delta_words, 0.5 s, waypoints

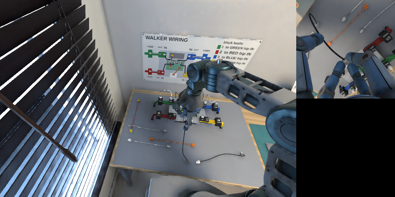R 181 556 388, 0 100 -1, 14 1 99, 69, tips 0 -70 158, 14 0 160, 0 18 157, -14 0 160. Base. Camera 806, 0 75 66, 100 0 0

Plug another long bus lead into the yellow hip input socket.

R right 27 down 89 away 49 tipaway 0 close 1t500500500i486500493m500499500r514500493 B500500500
